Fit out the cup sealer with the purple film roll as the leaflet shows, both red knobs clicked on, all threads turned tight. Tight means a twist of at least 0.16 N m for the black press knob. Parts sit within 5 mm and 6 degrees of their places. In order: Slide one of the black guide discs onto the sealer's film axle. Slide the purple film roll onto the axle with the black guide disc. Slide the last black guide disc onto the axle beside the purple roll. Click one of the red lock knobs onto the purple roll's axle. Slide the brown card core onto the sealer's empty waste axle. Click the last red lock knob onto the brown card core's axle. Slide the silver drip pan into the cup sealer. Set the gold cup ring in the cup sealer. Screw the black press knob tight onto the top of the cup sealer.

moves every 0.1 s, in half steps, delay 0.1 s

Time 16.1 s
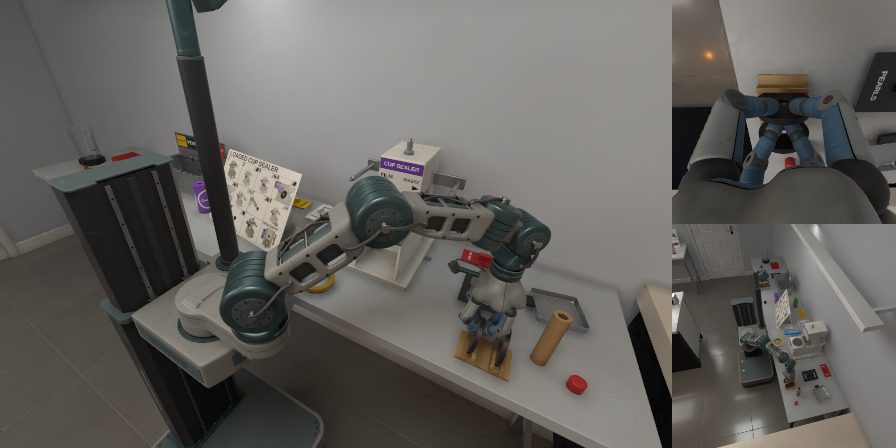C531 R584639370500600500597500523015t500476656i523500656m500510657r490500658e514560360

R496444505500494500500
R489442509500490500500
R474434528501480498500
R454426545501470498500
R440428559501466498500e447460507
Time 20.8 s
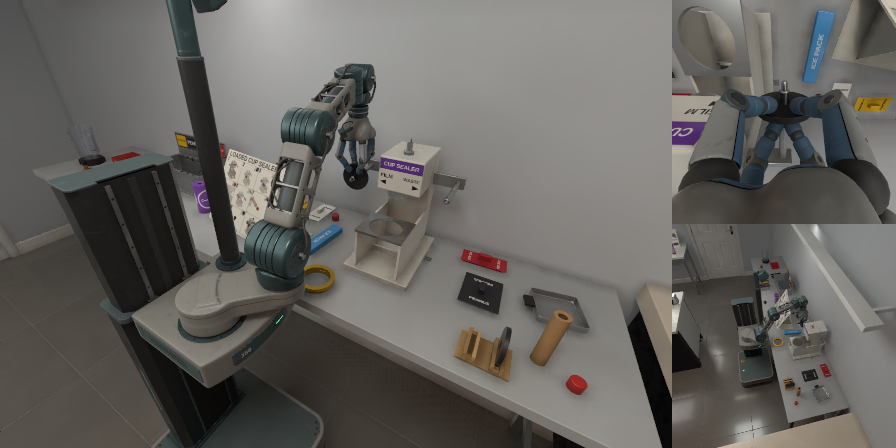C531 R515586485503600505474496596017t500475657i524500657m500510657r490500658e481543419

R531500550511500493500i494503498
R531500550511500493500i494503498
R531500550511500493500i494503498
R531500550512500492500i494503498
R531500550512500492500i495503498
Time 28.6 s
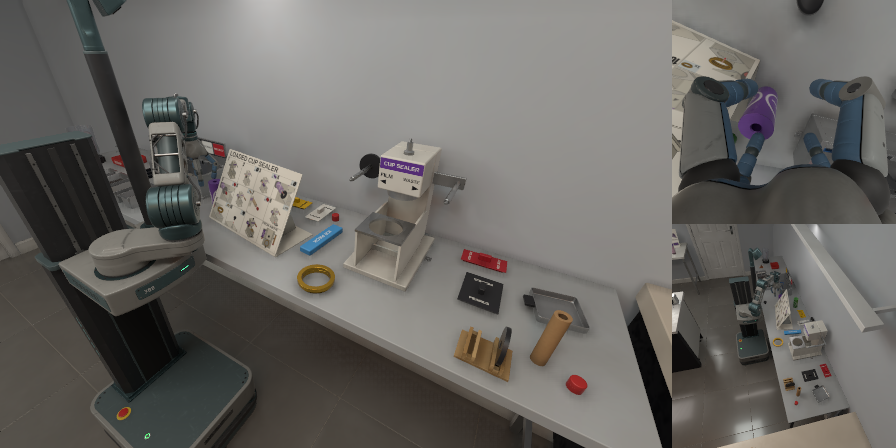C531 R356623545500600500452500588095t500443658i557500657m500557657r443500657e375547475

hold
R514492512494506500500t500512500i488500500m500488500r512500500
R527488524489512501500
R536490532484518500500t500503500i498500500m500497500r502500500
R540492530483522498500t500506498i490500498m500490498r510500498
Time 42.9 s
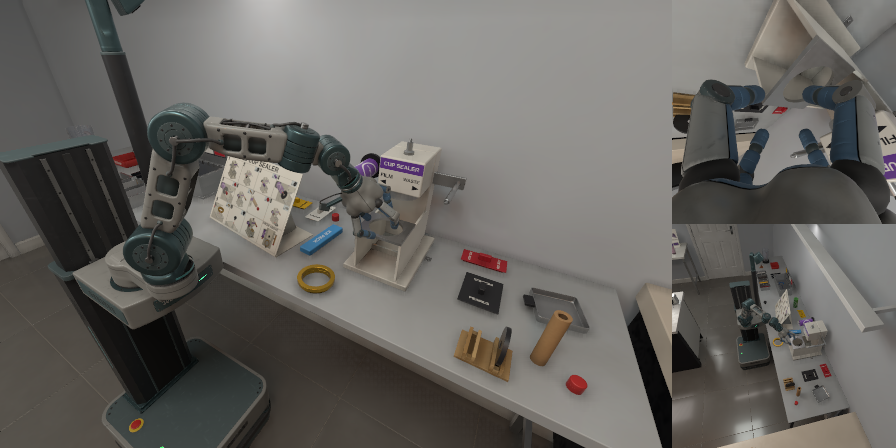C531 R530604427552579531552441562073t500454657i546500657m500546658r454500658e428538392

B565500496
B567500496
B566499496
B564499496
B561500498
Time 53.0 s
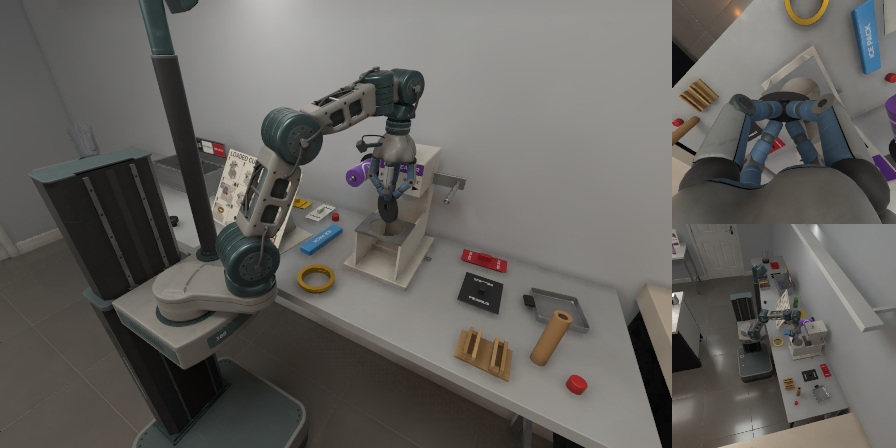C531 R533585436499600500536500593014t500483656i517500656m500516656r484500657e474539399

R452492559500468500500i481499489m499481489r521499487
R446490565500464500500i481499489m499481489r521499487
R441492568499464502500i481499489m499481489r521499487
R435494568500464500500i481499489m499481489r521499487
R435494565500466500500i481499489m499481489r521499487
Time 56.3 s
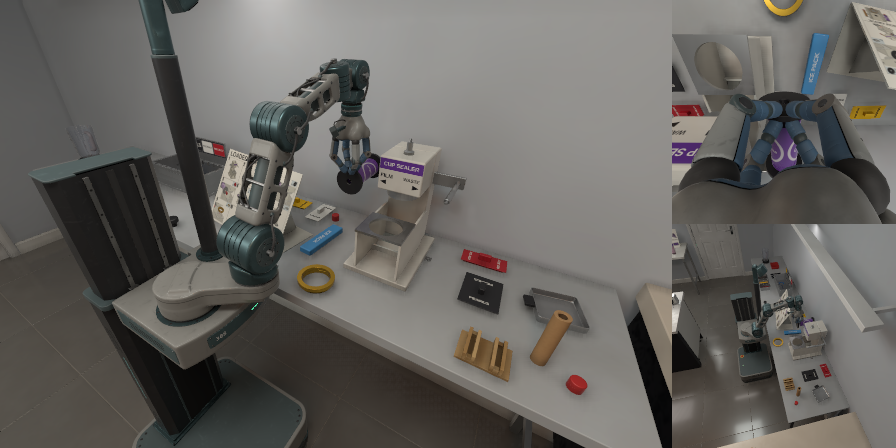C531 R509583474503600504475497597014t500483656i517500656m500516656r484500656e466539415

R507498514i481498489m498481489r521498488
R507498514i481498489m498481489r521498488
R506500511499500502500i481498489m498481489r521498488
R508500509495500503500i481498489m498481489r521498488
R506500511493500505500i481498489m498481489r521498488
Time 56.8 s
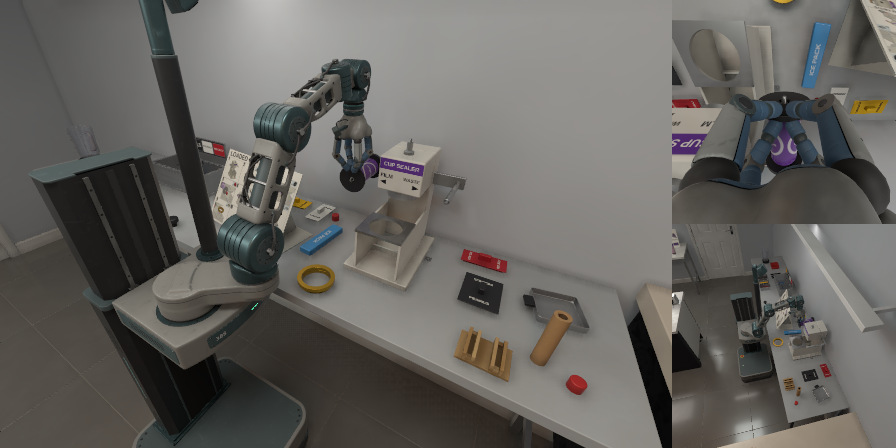C531 R511583477503600506476495597014t500483656i517500656m500516656r484500657e468541419

R503500508495500503500i481498489m498481489r521498487
Ri481498490m498481489r521498488
Ri481498490m498481489r521498488
Ri481498490m498481489r521498488
Ri481497489m498481489r521498488
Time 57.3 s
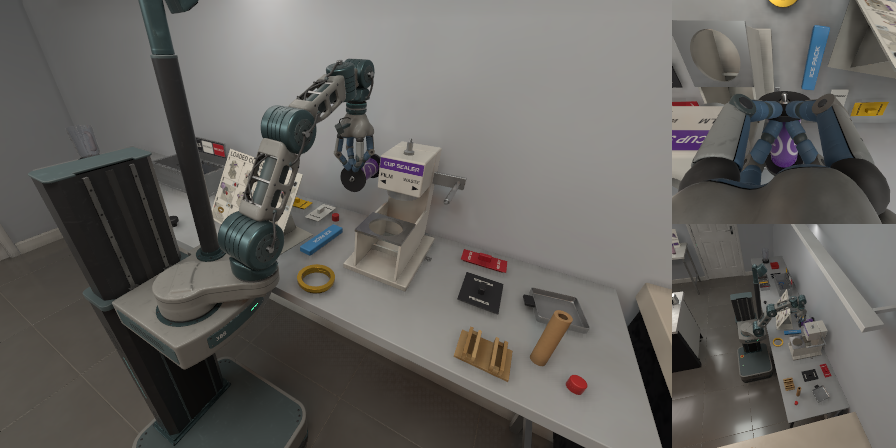C531 R512583479501600502476499597014t500484656i517500656m500516656r484500657e470543424

R500500500t500509495i486498492m499485492r516498491
Rt500503499i495499498m500495498r506499498
R500494500501500498500t500499500i501500500m500501500r499500500
R498480496507500495500t500497500i503500500m500503500r497500500
R493464496514500493500t500495500i505500500m500505500r495500500
R478452507514500493500t500483500i518500500m500518500r482500500
R458452527510498495500t500481500i519500500m500519500r480500500
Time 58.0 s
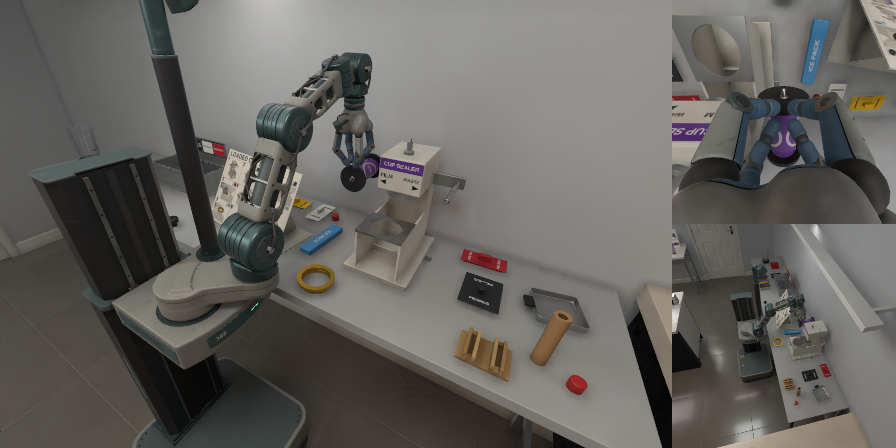C531 R511578479505600508476493597024t500478657i521500657m500521657r479500657e468541421

R441474555508498497500t500486500i515500500m500515500r485500500
R434502573511498496500
R439528579510498498500
R449546580507498498500
R466566579
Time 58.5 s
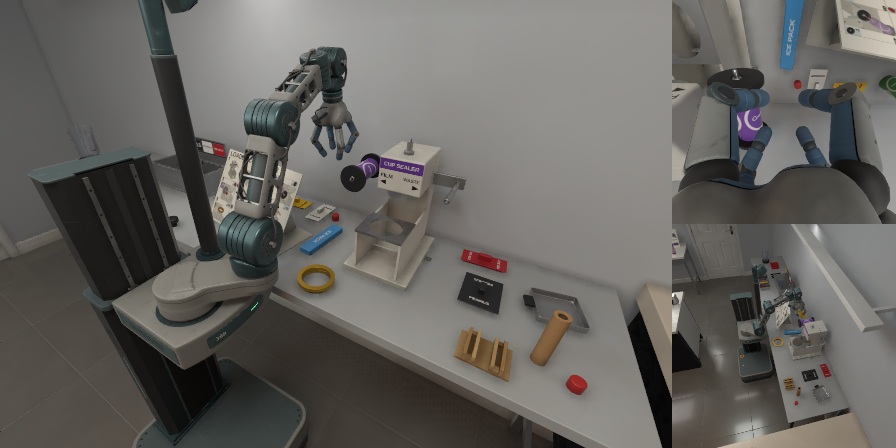C531 R496577495508598517474486595059t500461657i539500657m500539657r461500657e461539424

R479580569
R493590560499500502500
R505596552495500503500
R514600544492502503500
R516602540490502505500
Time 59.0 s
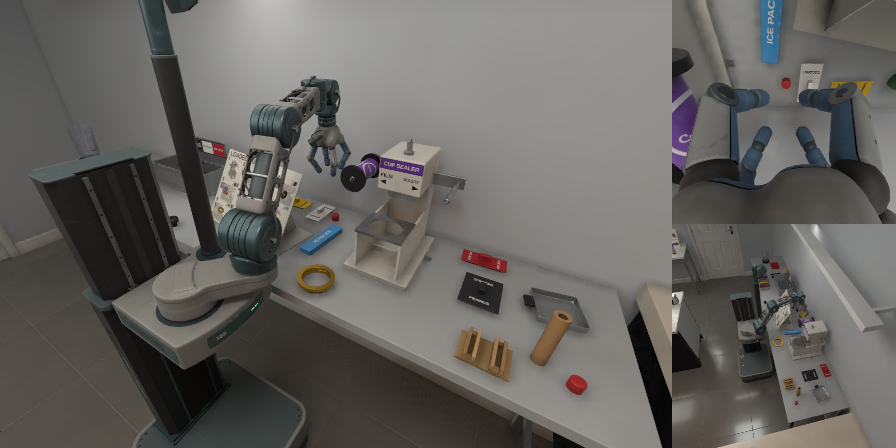C531 R493599512506599514474488596059t500461657i539500657m500539657r461500657e461544435

R517602536490502505500
R519602533490502505500
R516604533490500505500
R514604533492500503500
R511600533493502502500
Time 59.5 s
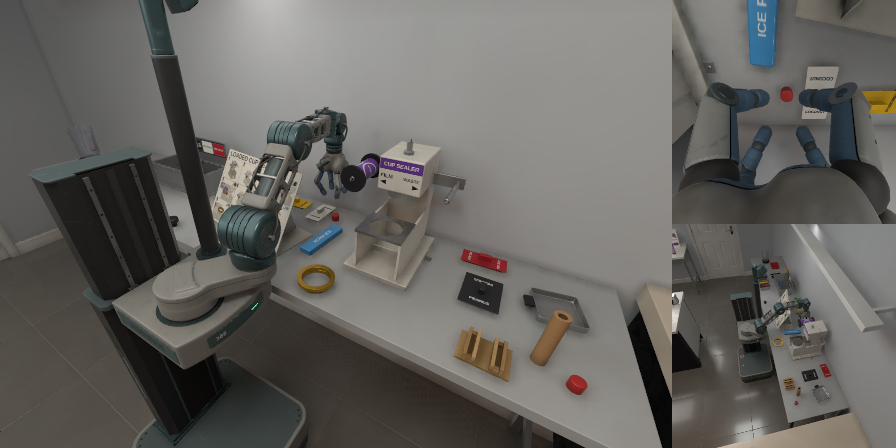C531 R497627522501600504475496597059t500461657i539500657m500539657r461500657e466557451

R509592529493502502500
R506572524
R504548514
R503522505
R502506501500500500500
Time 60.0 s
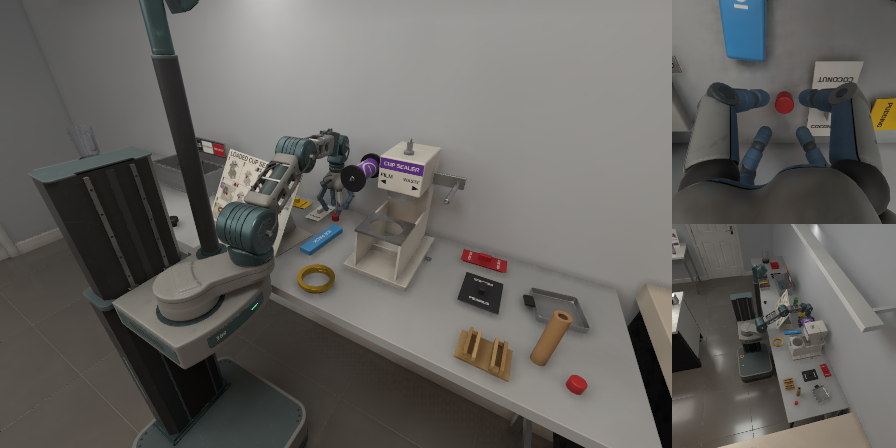C531 R499646527500600500476500597059t500461657i539500657m500539657r461500657e469570462

R499500502
hold
hold
hold
R500512500t500504500i496500500m500496500r505500500
R498526499
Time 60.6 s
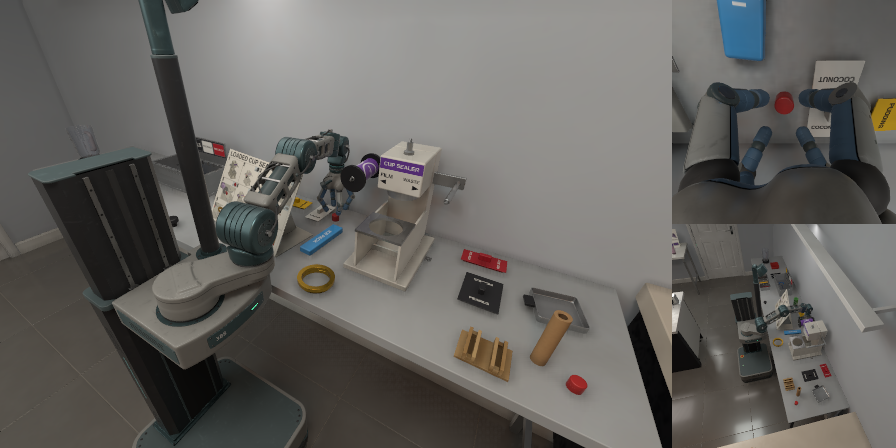C531 R499647528500600500476500597059t500461657i539500657m500539657r461500657e469571463

R498532499r505500500
R500530497t500504500i496500500m500496500r505500500
R501530498m500496500r505500500
R500526500t500504500i496500500m500496500r505500500
R500516500t500504500i496500500m500496500r505500500
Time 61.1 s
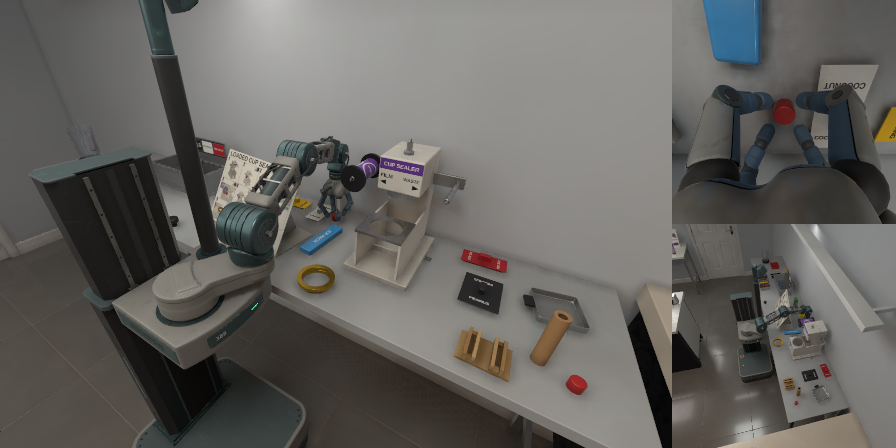C531 R499654527500600500476500597047t500467657i534500657m500533657r468500657e469573464

R498506499m500496501r505500500
Rt500504501i497500501m500496501r505500500
Ri497500500m500496500r505500500
Rt500504500i496500500m500494500r505500500
Rt500506500i495500500m500494500r505500500
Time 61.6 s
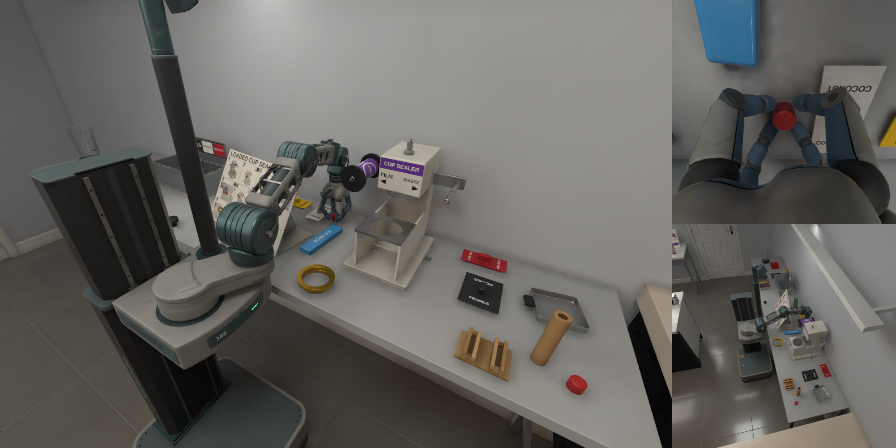C531 R499656527500600500476500597036t500473658i529500657m500528658r476500657e469574464

Rm500495500r505500500
Rt500501500i499500500m500499500r501500500
Rt500513492i479500489m500478488r522500488
Rt500527483i460500473m500459471r540500471
Rt500535475i450500458m500450456r549500455
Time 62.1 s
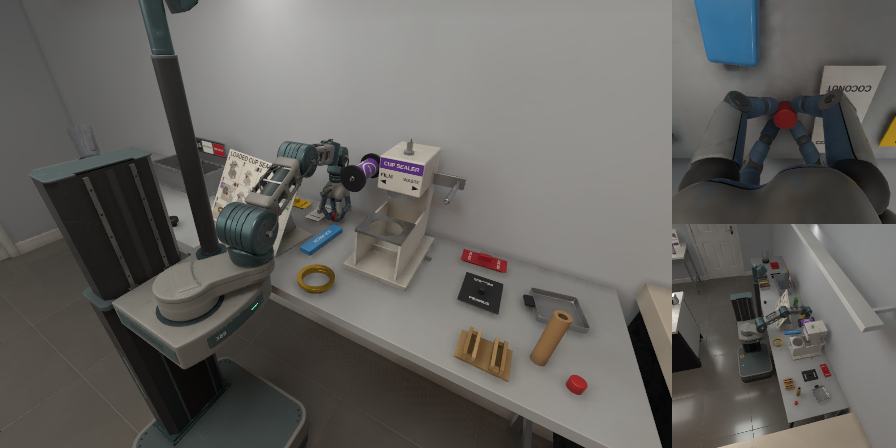C531 R499656527500600500476500597027t500477657i526500657m500523658r480500658e469574464

Rt500533477i451500459m500451457r548500457
Rt500532478i451500459r547500458
R500488500r546500459
R500468500
R498458499504500498500
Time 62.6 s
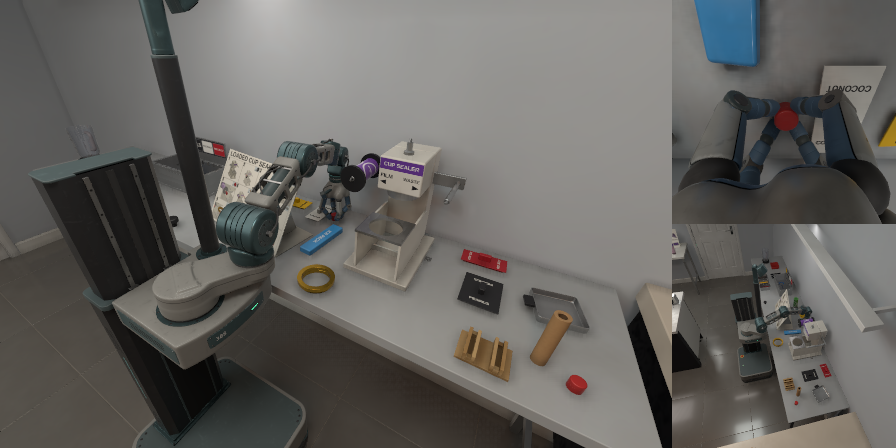C531 R499656528500600500476500597023t500479655i525500657m500522657r482500656e469573464

R498460496510500495500
R495466493518498492500
R491472489528494490500
R486478483533492489500
R485482474535490490500
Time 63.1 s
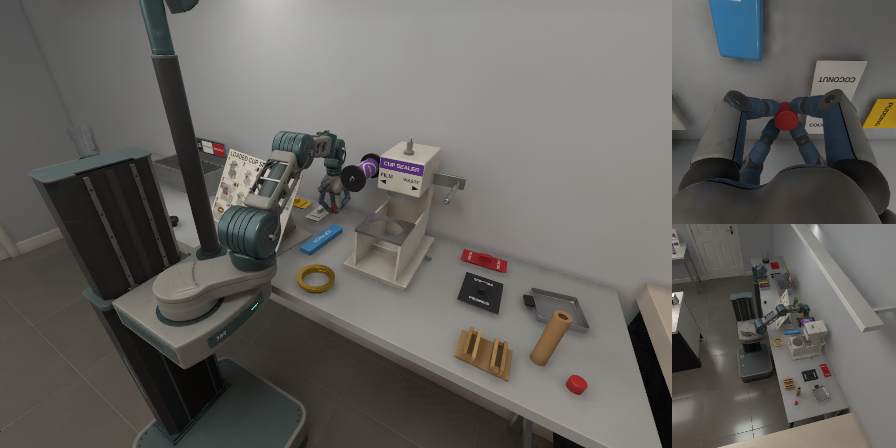C531 R498646527505599513474489596023t500479655i525500657m500522657r482500656e468563454

R484486470535488490500e490444414
R482488466535488493500
R483490461535488493500
R486490456535488493500
R488490450533488492500t500531479i451501458m501451457
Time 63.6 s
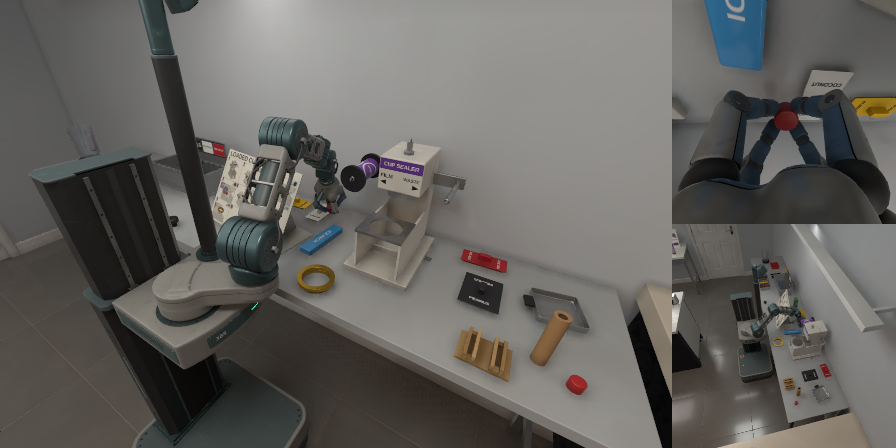C531 R494643520511589544463462585023t500479655i525500657m500522657r482500656e465550431

R489488448533488492500
R493486441535490490500
R497482434536492489500
R501476429536494489500
R505470425536496489500
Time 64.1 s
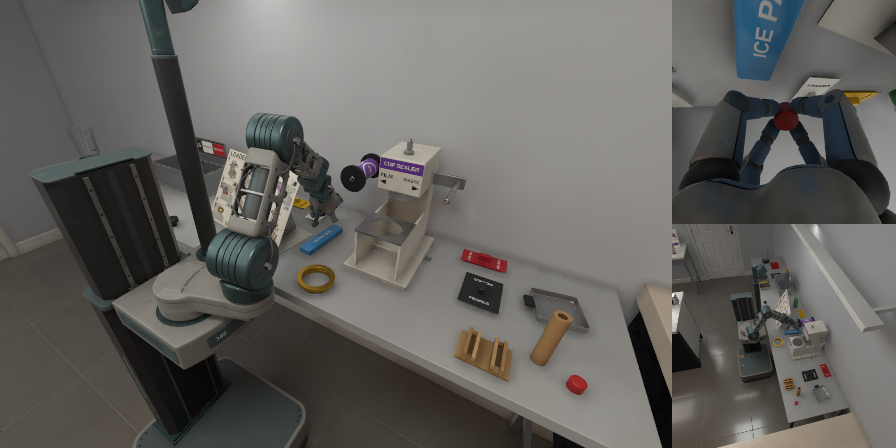C531 R491639505512570571451442565023t500479655i525500656m500522657r482500656e464544410

R510462419535500488500
R514452414534504485500
R517442414532510485500
R520434419529514485500
R520428428527516484500
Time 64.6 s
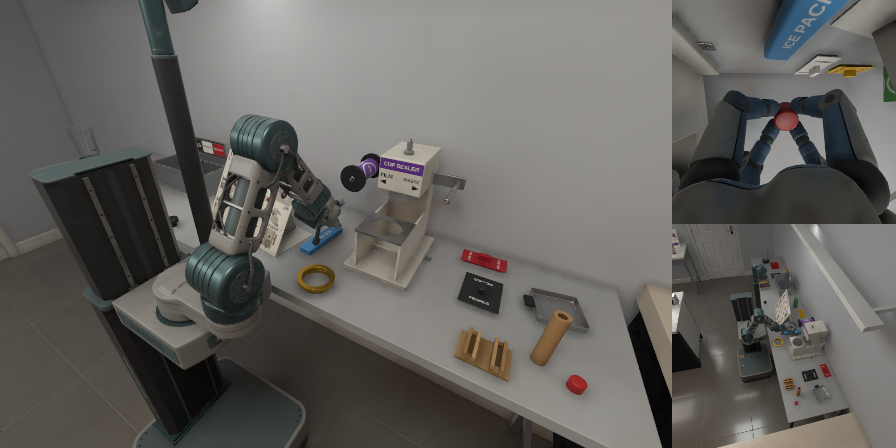C531 R494626484522542588444431547023t500479655i525500656m500522657r482500656e462541390

R522422435524518484500e460488433
R522418445524520484500t500531480i450501458m501451457r546501460e448488438
R522416456524522484500i450501458m501451456r546501460e444492449
R521420470527522484500i450501458m501451456r546501460e454496471
R520436489527518484500i450501457m501451456r546501459e471502494
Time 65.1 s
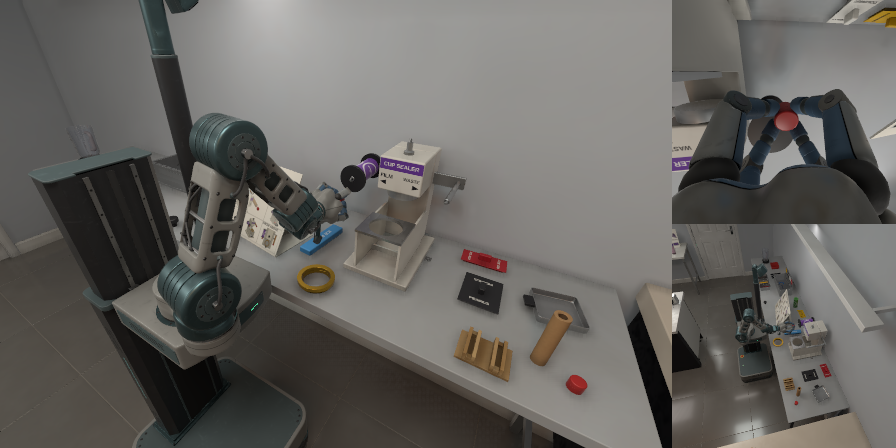C531 R501605467542517589442430541023t500479655i525500656m500521657r482500656e451537373

R519456503523512486500i450501457m501451456r546501459
R513478509516506490500i450501457m501451456r546501460
R509494511511504494500i450501457m501451456r546501460
R506500508i450501457m501451456r546501460
Ri450501457m501451456r546501460
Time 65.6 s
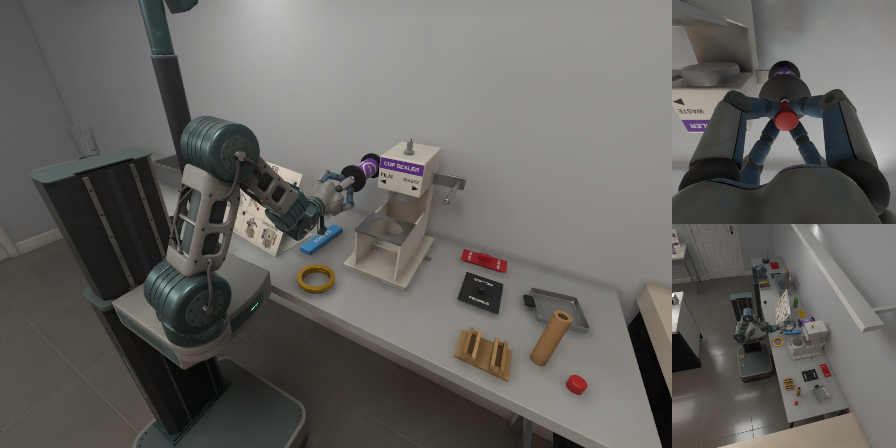C531 R505594467552496586438429534023t500479655i525500656m500521657r482500656e449539375

Rt500530480i450501457m502451456r546501460
Ri450501457m502451456r546501460
Ri450501457m502451456r546501460
Ri450501457m502451456r546501460
Ri450501457m502451456r546501460
R505500504499496502500t500530481i450501457m502451456r546502460
R508498509497490503500i450501457m502451456r546502460
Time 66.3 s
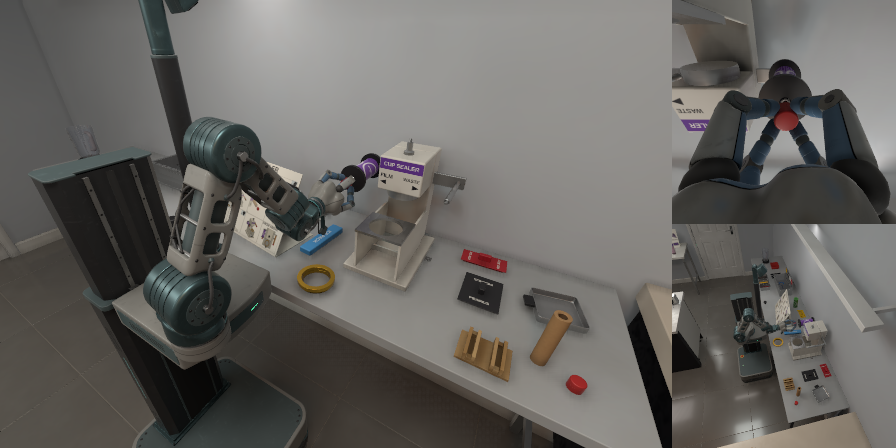C531 R505594467552496585438429534023t500479655i525500656m500521657r482500656e449540375

R511496512496490502500i450501457m502451456r546502460
R509494514497492500500i450501457m502451456r546502461
R505496515i450501456m502451456r546502460
R510500516i450502456m502451456r546502460
R510500516i450502456m502451455r546502460
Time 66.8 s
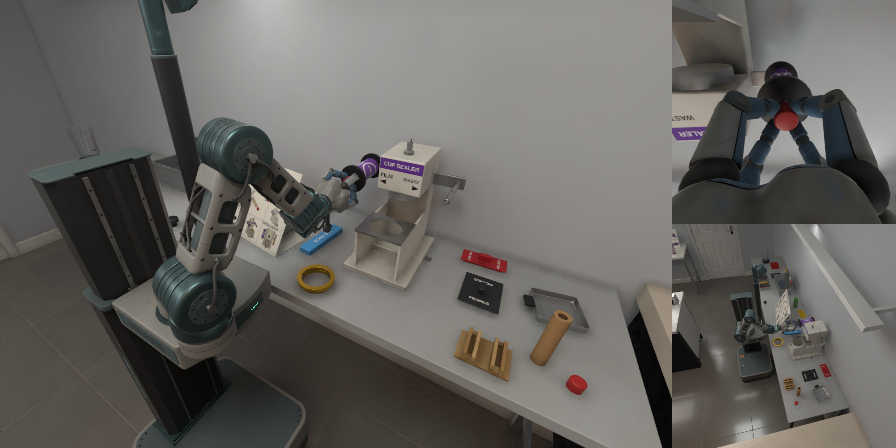C531 R507594470546498589437429532023t500479655i525500656m500521657r482500656e454540375

R509500514i450502456m502451455r546502460
R509500514i450502456m502451455r546502460
R510500516i450502456m502451455r546502460
R511500520i450502457m502451456r546502461
R514500523i450502456m502451456r545502461
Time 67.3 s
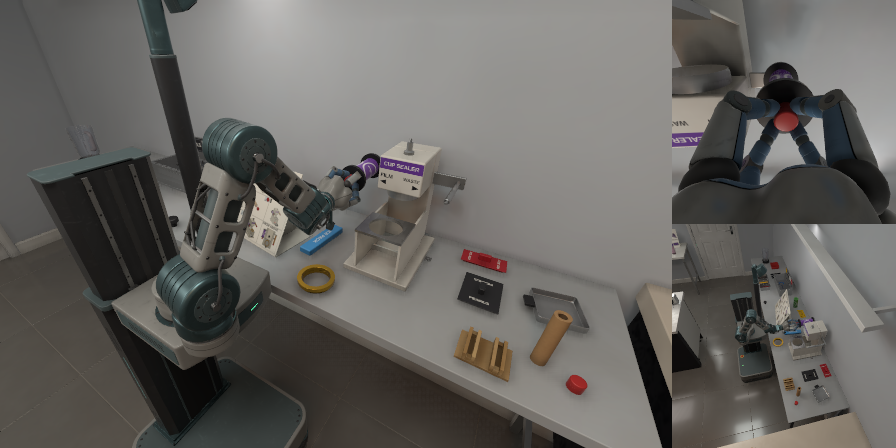C531 R509594473546498589437429532023t500479655i524500656m500521656r482500656e456540378

Rt500532479i452500461m500452459r546500459
hold
R508500515
R505500507
R500500500
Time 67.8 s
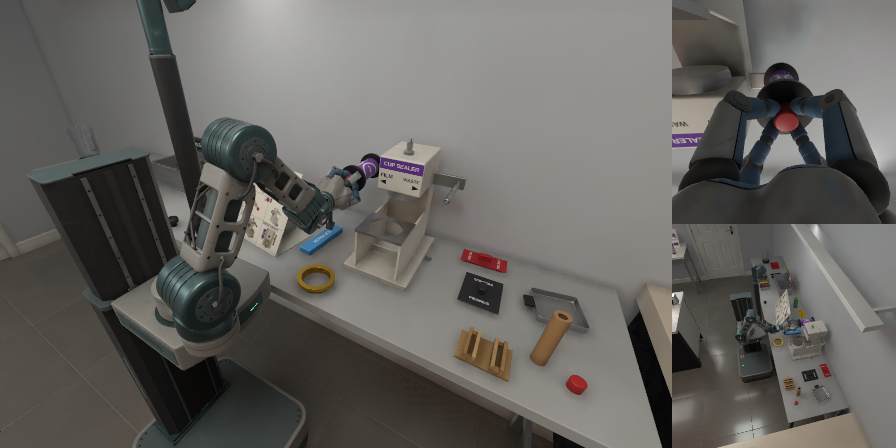C531 R509594474547499588437429532022t500480655i524500656m500521656r482500656e456540378

R497500495
R495500493
hold
hold
R495500493t500525485i461500473m500460471r538500472
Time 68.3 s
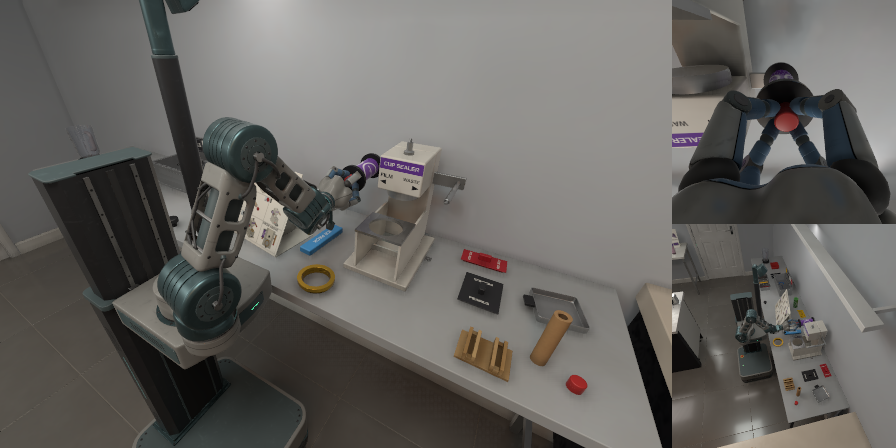C531 R509594474546499589437430532023t500480655i524500656m500521657r482500656e455540377

R494500492t500509496i485500493m500485493r514500493
R495500490t500499500i501500500m500501500r499500500
R492500488t500497500i503500500m500503500r497500500
R484500478t500496499i504500499m500504499r496500499
R479500463499500502500t500481501i517500500m500518499r479500500
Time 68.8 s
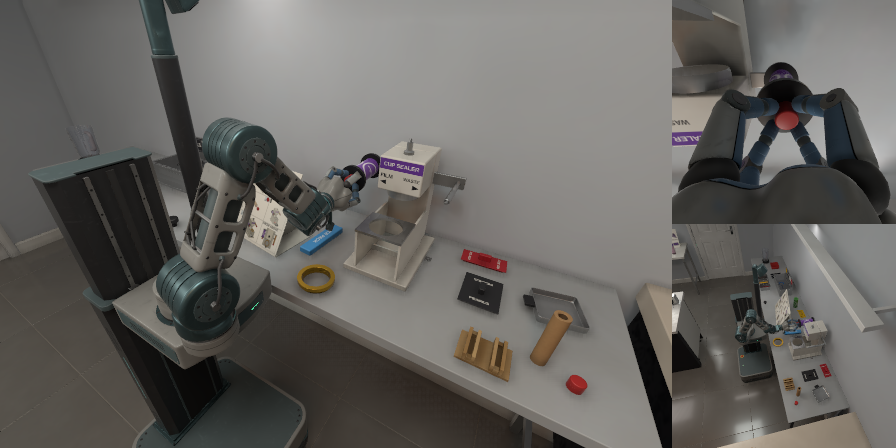C531 R508594472546498589437430532030t500477655i528500657m500526658r478500657e455540377

R488502450495504506500t500480502m500520500r476500501
R503504439490506512500i512500501m500515501r482500501
R529508433484510518500m500506500
R555512431480516523500r498500500
R565514434478518526500
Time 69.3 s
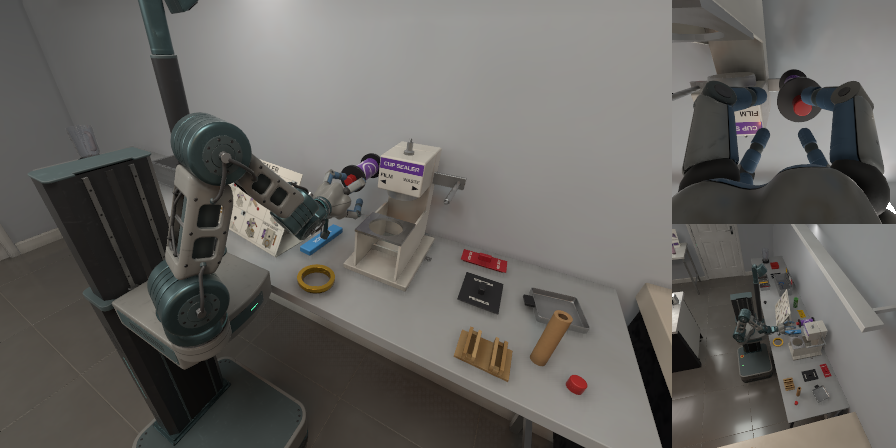C531 R510596457551511585446427542068t500457657i543500657m500544657r456500657e448536366

R565512437478518526500
R560510441479518524500
R553510445477518523500
R546508450476520524500
R542506452478520526500
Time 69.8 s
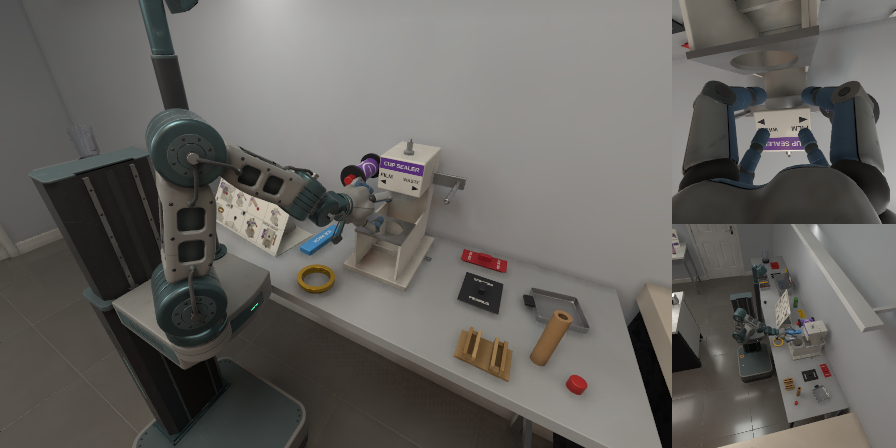C531 R526600441558539571471428563069t500456657i544500658m500544657r456500657e442534359

R541502456479520524500
R537502461480518523500
R530502468484514518500
R523502477488510514500
R513500488492506506500
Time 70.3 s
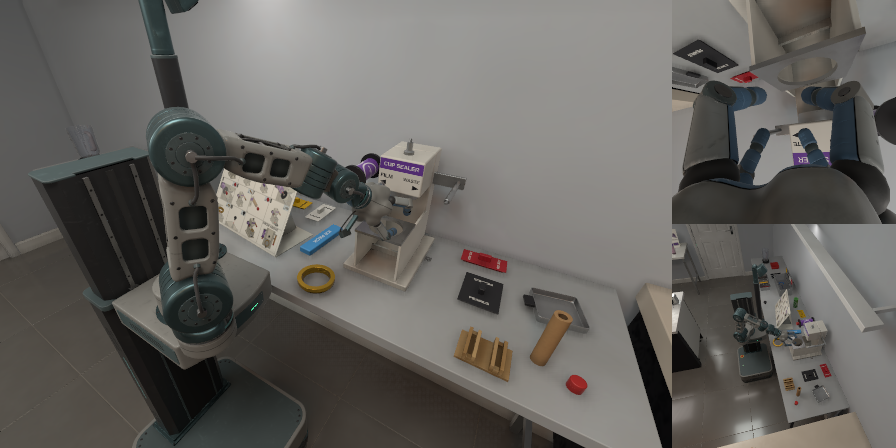C531 R536601430558561554496436577069t500456657i544500658m500544657r456500657e442533359

hold
R500500500
hold
hold
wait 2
B507500500
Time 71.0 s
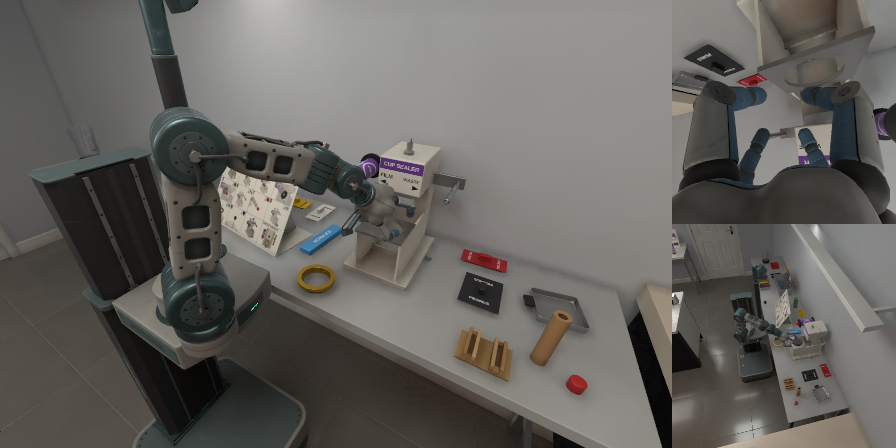C531 R537601429558564551498438579069t500456657i544500658m500544657r456500657e443533359

B519500499
B531500498
B542500497
B551500497
B557500496
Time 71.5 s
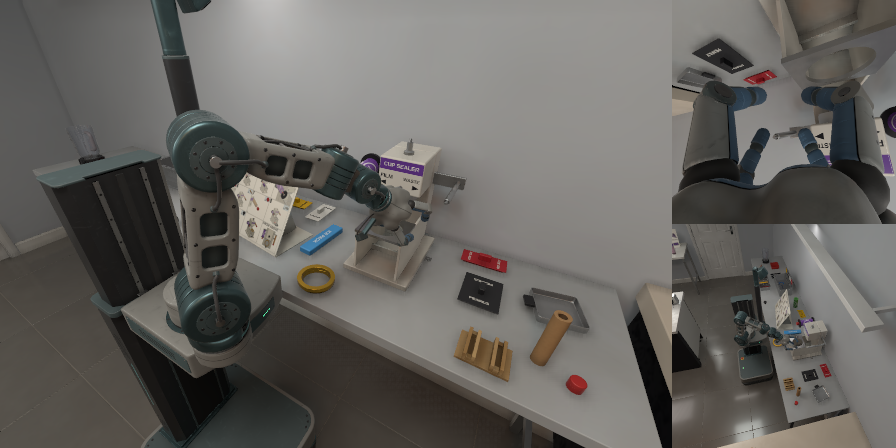C531 R547601423558564551498438579069t500456657i544500658m500544657r456500657e454533353

B561500496
B562500496
B559500497
B554500497
R497498500 B547500498
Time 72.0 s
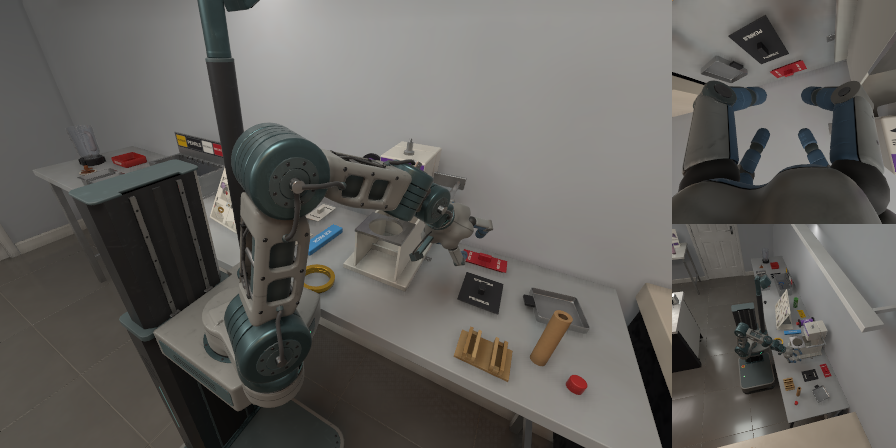C531 R577601404558564551499438579069t500456657i544500658m500544657r456500657e481533335

B537500499
B524500499
B511500500
hold
hold
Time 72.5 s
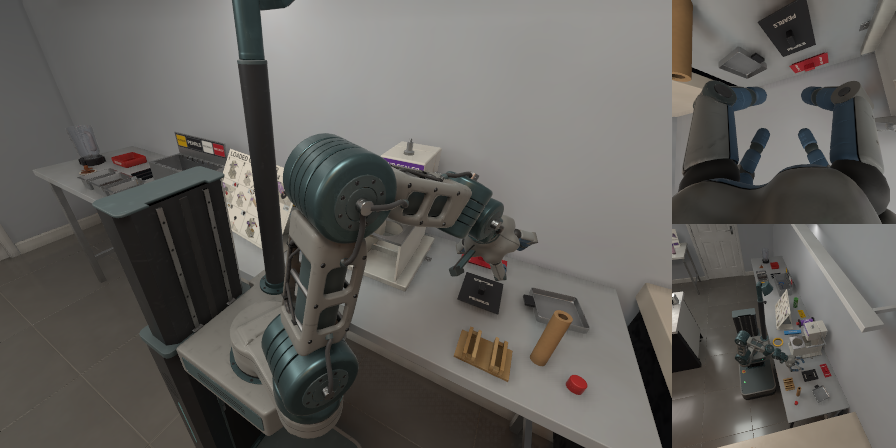C531 R592601393558564550500438579069t500456657i544500658m500544657r456500657e496533325

hold
hold
R520506485494502508500 B500500500
R539514470486502514500
R553520461478504520500
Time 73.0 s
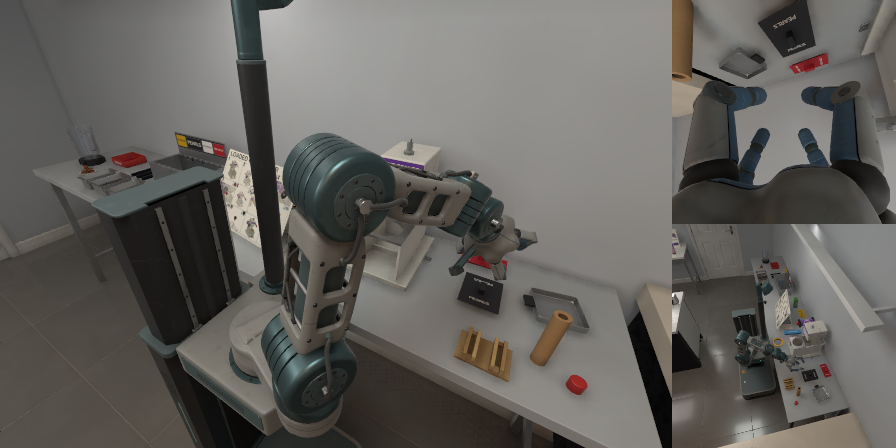C531 R592601392558566549501440580069t500456657i544500658m500544657r456500657e497533326

R557520457472506524500
R557518454470506527500
R554518454471506528500
R553518453474506528500
R549518455476504529500
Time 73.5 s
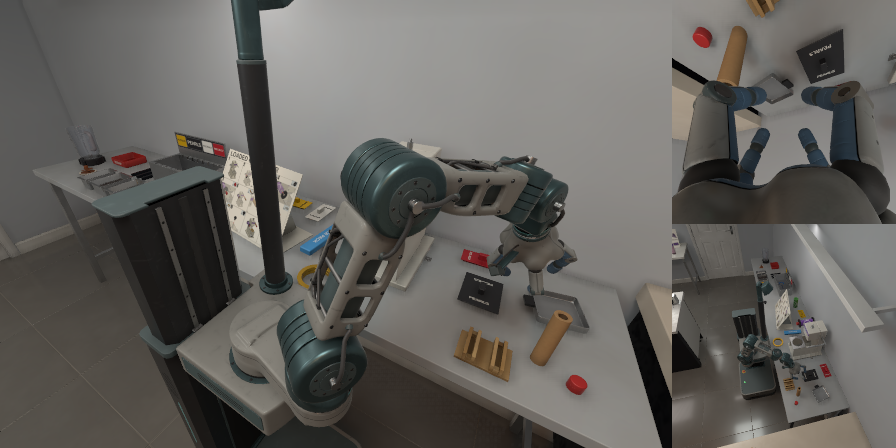C531 R607607380542586529516462591069t500456657i544500658m500544657r456500657e514537333

R544518456476504532500
R542520457476504532500
R538522461477504533500
R531524466481502531500
R520526473485502527500
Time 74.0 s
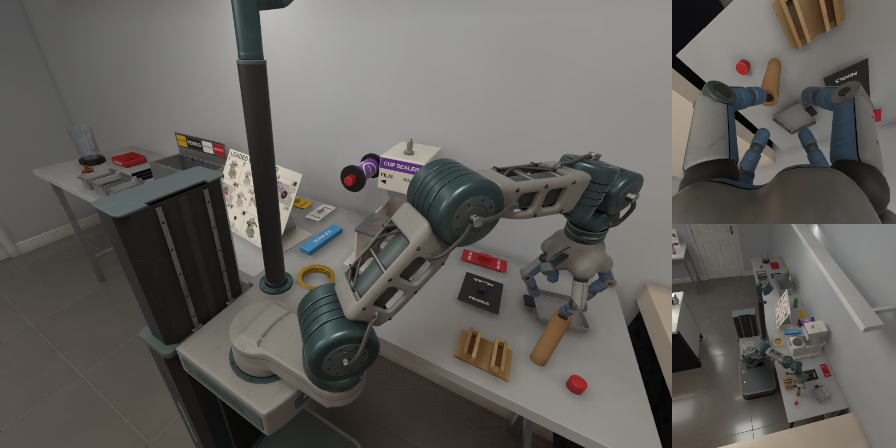C531 R617612368515599508526489596069t500456657i544500658m500544657r456500657e538547343

R512524479490502521500
R506514490
R503506497497500503500
hold
R499500502500500500500
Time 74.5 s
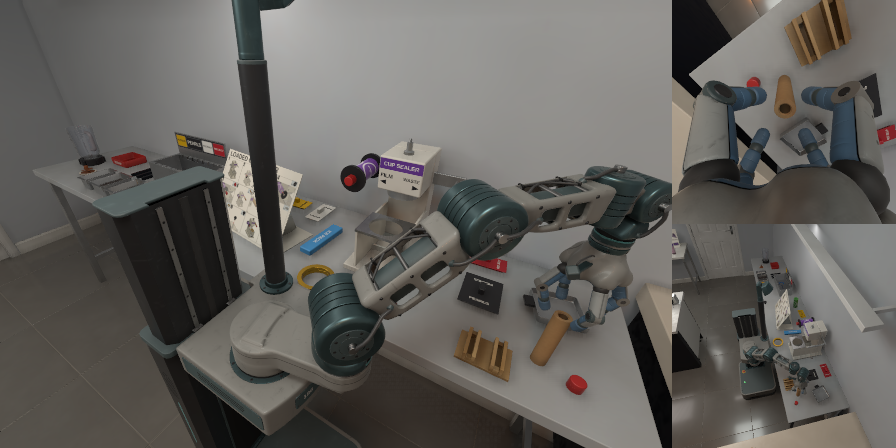C531 R620617363500600500528500596069t500456657i544500658m500544657r456500657e550556348

hold
hold
hold
R499518502t500504500i495500500m500496500r505500500
R497538500
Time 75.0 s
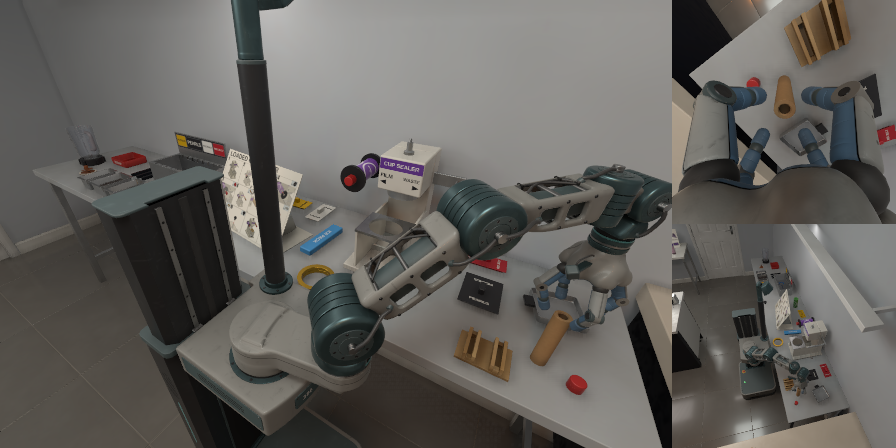C531 R620617363500600500528500596069t500456657i544500658m500544657r456500657e550556348

R498546499t500504500i495500500m500496500r505500500
R500546500t500504500i495500500m500496500r505500500
R500546500t500504500i495500500m500496500r505500500
R500546500t500504500i495500500m500496500r505500500
R500542500t500504500i495500500m500496500r505500500
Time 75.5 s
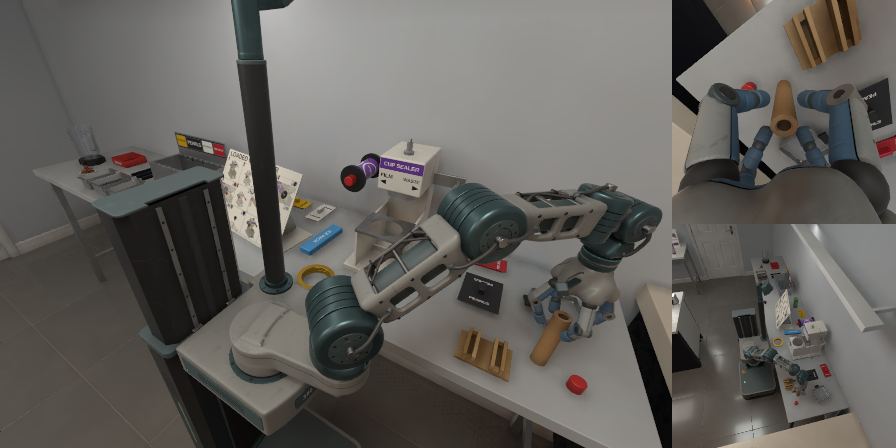C531 R620628363500600500528500596056t500463657i536500657m500538657r463500657e550557348

R500538500t500504500i495500500m500496500r505500500
R500522500t500504500i495500500m500496500r505500500
Rt500504500i495500500m500496500r505500500
R498500499t500504500i495500500m500496500r505500500
R500500500t500504500i495500500m500496500r505500500
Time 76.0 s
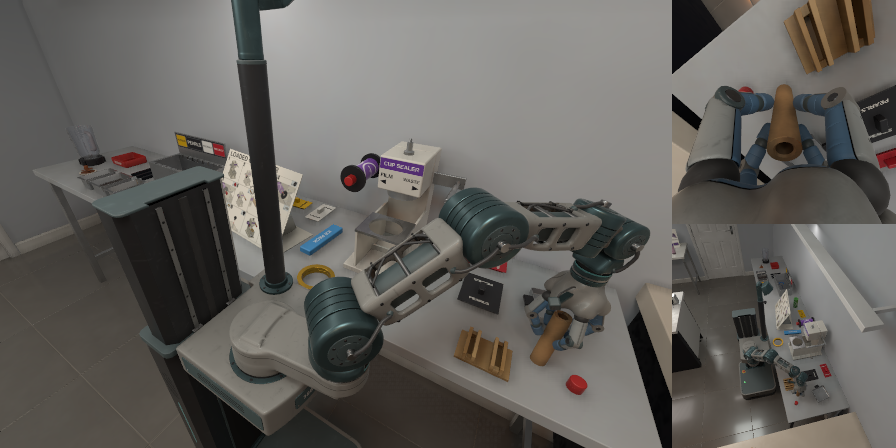C531 R620636363500600500528500596044t500469657i529500657m500532657r471500657e551559347

Rt500504500i495500500m500496500r505500500
Rt500504500i495500500m500496500r505500500
Rt500504501i499500500m500496501r501500500
Rt500504500i500500499m500496500
Rt500499500i500500499m500495500r500500499
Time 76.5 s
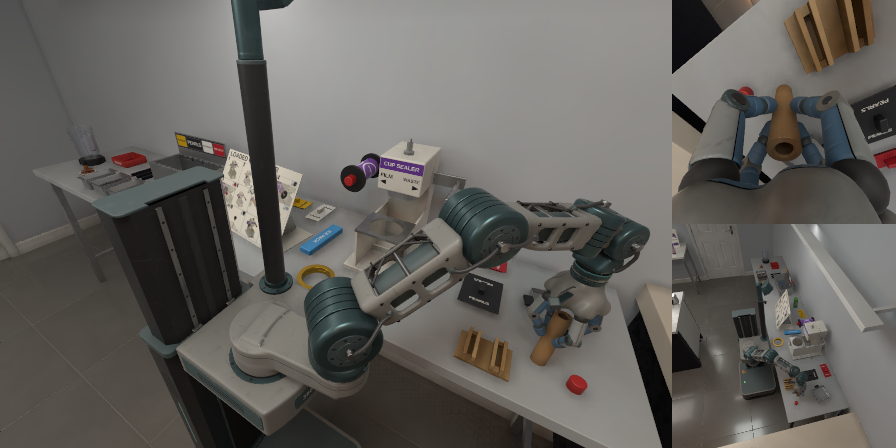C531 R620636363500600500528500596032t500475657i525500658m500527657r475500658e551559347

Rt500501499i497500499m500498499r503500499
Rt500505498i491500497m500493497r509500497
Rt500510496i485500494m500489494r514500494
Rt500511496i483500493m500485494r517500493
Rm500486494
Rt500510496
R500488500
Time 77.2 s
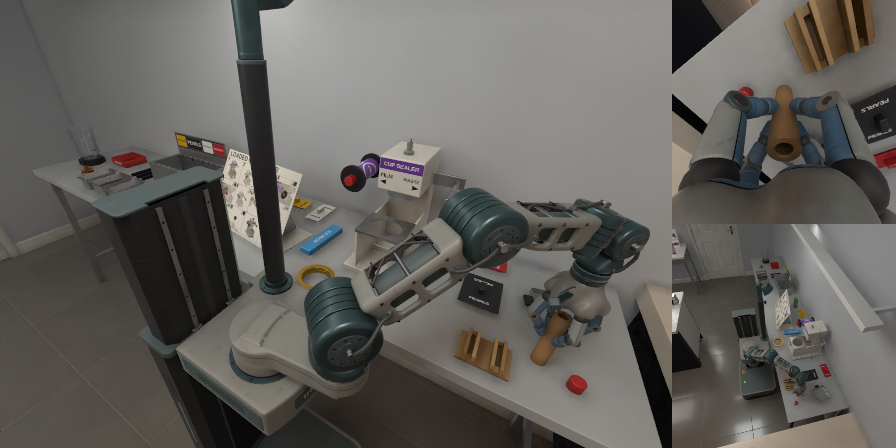C531 R620636363500600500528500596028t500477657i523500657m500524657r477500657e551559347

R500470500
R496460502505498494500
R491464505514494483500
R479472509522492477500e441460446
R470476514526490475500
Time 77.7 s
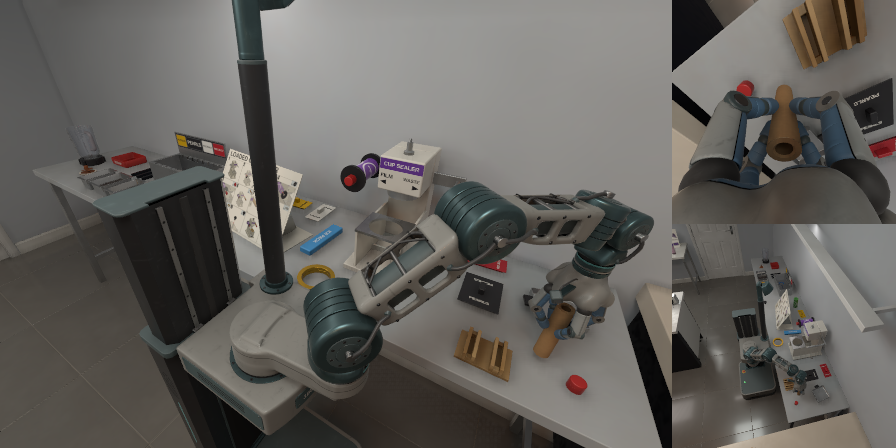C531 R620630364505600504526494596028t500477657i523500657m500524657r477500658e547554344

R464482522527488473500
R460484526529488472500
R456486528529488472500
R453486528527488473500
R450486531527488473500
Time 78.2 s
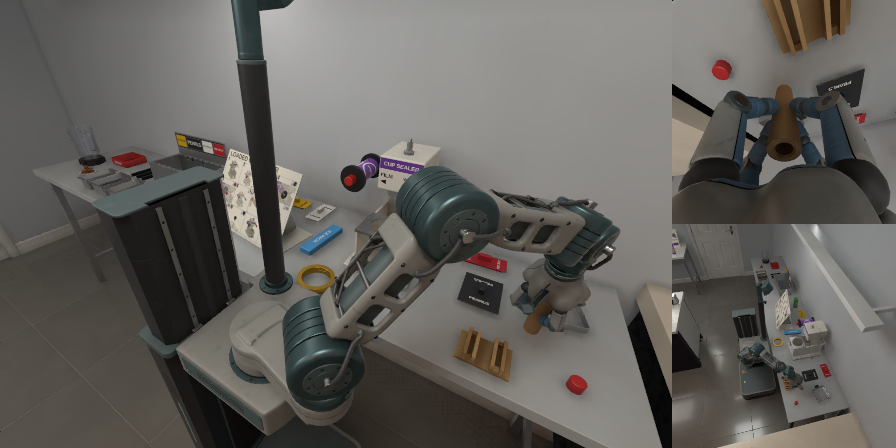C531 R610624371530590531510465593028t500477657i523500657m500524657r477500658e524543330

R449484533529488472500
R445482532529488472500
R443480533527488473500
R441478536527490473500
R441476536527490473500
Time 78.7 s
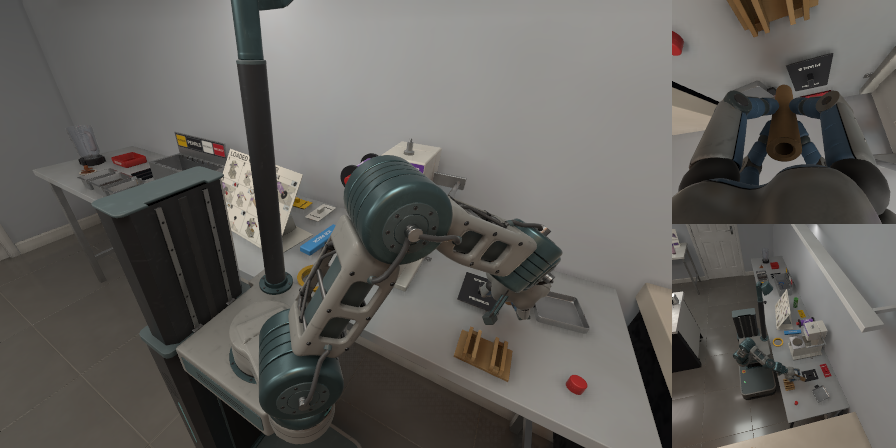C531 R598620379544572553491445583028t500477657i523500657m500524657r477500658e510539324

R436474535526488472500
R434472538526488472500
R430468540529490472500
R428462542530490473500
R424458544527490473500
